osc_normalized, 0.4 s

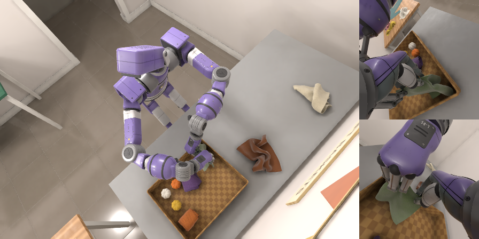R 560 -188 151, 9 17 -98, 8 98 17, 2, tips 16 36 125, 20 54 126, 4 52 127, -13 47 122. L 480 -182 151, 20 16 -97, 8 98 18, 2, tips 13 -34 125, 22 -52 126, 4 -52 128, -12 -48 122. Base. Camera 821 -359 1311, -41 20 -89, 73 66 -19

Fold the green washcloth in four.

[0.016, 0.165, 0.226, -0.072, 0.004, -0.002, 1.00, 0.000, 0.000, 0.000, 0.000, 0.000, 0.000, 0.000, 0.000, 0.000, 0.000, 0.000, 0.000, 0.015, 0.169, 0.227, -0.068, 0.001, -0.001, 0.41, -0.010, 0.194, 0.041, 0.009, -0.191, 0.031, -0.005, -0.175, 0.023, -0.007, -0.147, 0.010, 0.000, 0.000, 0.000]
